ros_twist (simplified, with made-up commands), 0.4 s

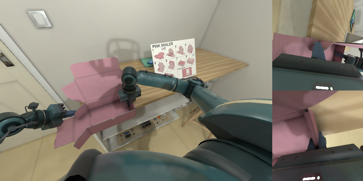R 433 -147 824, 9 0 -100, 0 -100 0, 9. L 482 131 844, 42 -63 -66, -1 -72 69, 0. Base. Head -25 42. Camera 105 -35 1242, 67 -31 -67, -42 -91 0

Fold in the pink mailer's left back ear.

right_twist: {linear: {x: 0.000, y: 0.000, z: 0.000}, angular: {x: 0.00, y: 0.00, z: 0.00}}
right_gripper: {position: 0.000}
left_twist: {linear: {x: -0.040, y: -0.120, z: 0.006}, angular: {x: 0.59, y: -0.15, z: 0.12}}
left_gripper: {position: 0.000}
cmd_vel: {linear: {x: 0.000, y: 0.000}, angular: {z: 0.000}}
head: {pan: 0.00, tilt: 0.00}
